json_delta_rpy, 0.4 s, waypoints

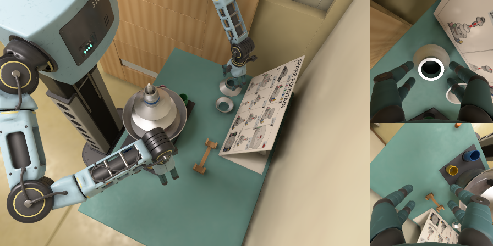R 414 -199 241, 0 1 -100, -79 61 0, 68, tips 19 -42 131, 19 42 131, -19 42 131, -19 -42 131. L 486 334 62, 0 0 -100, 77 -64 0, 66, tips 19 41 131, 19 -41 131, -19 -41 131, -19 41 131. Base. Camera 570 -400 1143, -16 38 -91, 91 42 1

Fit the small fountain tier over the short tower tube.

{"right": {"position": {"x": 0.0, "y": 0.1, "z": 0.0}, "rotation": {"roll": 0.1, "pitch": 0.0, "yaw": 0.0}, "thumb": {"thumb_x": 0.0, "thumb_y": 0.2, "thumb_z": 0.0}, "index": {"index_x": 0.0, "index_y": 0.0, "index_z": 0.1}, "middle": {"middle_x": 0.0, "middle_y": -0.2, "middle_z": 0.0}, "ring": {"ring_x": 0.0, "ring_y": 0.2, "ring_z": 0.0}}, "left": {"position": {"x": -1.2, "y": -1.1, "z": -19.8}, "rotation": {"roll": 0.4, "pitch": -0.2, "yaw": 0.0}, "thumb": {"thumb_x": 0.0, "thumb_y": 0.2, "thumb_z": 0.0}, "index": {"index_x": 0.0, "index_y": 0.0, "index_z": 0.1}, "middle": {"middle_x": 0.0, "middle_y": -0.3, "middle_z": 0.0}, "ring": {"ring_x": 0.0, "ring_y": 0.3, "ring_z": 0.0}}, "base": {"forward": 0.0, "left": -0.1, "turn_left": 0.0}}
